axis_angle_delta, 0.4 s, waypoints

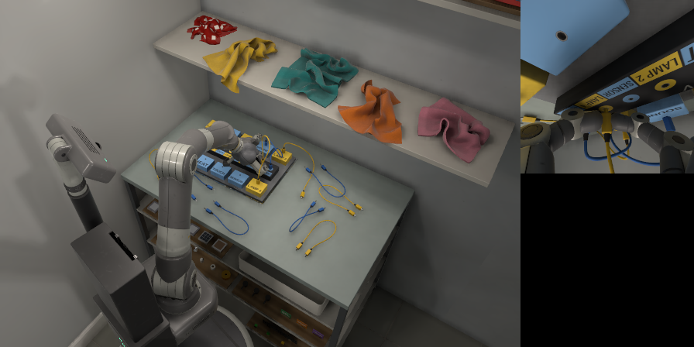R 646 210 50, 58 -21 -78, 45 89 9, 6, tips 0 -17 157, 30 127 155, 0 13 158, -30 124 158. Base. Camera -233 -691 1381, 46 48 -74, 73 -69 0

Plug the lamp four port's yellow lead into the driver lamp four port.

position: 0.0 0.0 -0.6; rotation: 0.09 1.00 -0.01 0.9; gripper: 0.0; thumb: 0.0 1.4 -0.9; index: 0.0 -0.2 0.2; middle: 0.0 -2.1 -1.4; ring: 0.0 0.3 -0.2
base: 0.0 0.0 0.0
